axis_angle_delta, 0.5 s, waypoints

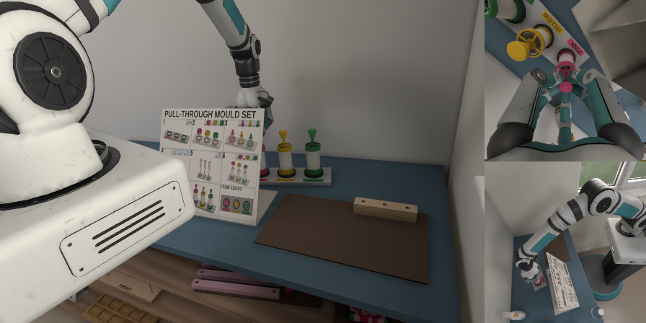R 657 256 159, 2 0 -100, -31 95 0, 18, tips 0 -17 146, 16 -5 145, 10 14 145, -10 14 145, -16 -5 145. Base. Camera -2 -375 495, 61 67 -42, 68 -72 -13

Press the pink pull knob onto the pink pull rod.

position: 0.0 0.0 0.0; rotation: -0.39 0.92 0.01 0.7; gripper: 0.3; thumb: 0.0 1.0 -0.6; index: -1.6 0.5 -0.9; middle: -0.9 -1.3 -0.8; ring: 1.0 -1.4 -0.9; little: 1.5 0.5 -0.9
